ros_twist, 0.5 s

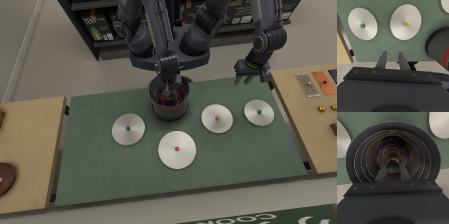R 370 -2 147, 0 0 -100, 0 -100 0, 35. L 377 321 237, 0 0 -100, 0 -100 0, 33. Base. Camera 773 17 831, -40 -3 -92, 1 100 -4

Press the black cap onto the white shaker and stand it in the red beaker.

right_twist: {linear: {x: -0.001, y: -0.001, z: -0.038}, angular: {x: 0.00, y: 0.00, z: 0.00}}
right_gripper: {position: 0.025}
left_twist: {linear: {x: 0.000, y: 0.001, z: 0.000}, angular: {x: 0.00, y: 0.00, z: 0.00}}
left_gripper: {position: 0.033}
cmd_vel: {linear: {x: 0.000, y: 0.000}, angular: {z: 0.000}}
